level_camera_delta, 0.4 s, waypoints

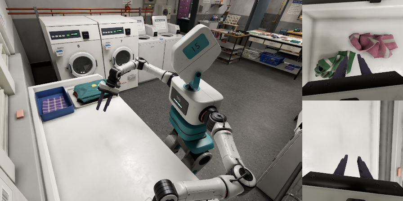R -295 669 840, -34 84 -42, -79 -50 -36, 39. L 39 750 169, -13 96 -25, -73 8 68, 39. Base. Camera 1731, 3 57 82, 100 -6 0

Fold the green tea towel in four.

R500500500 L506506484501492500500 B500500500
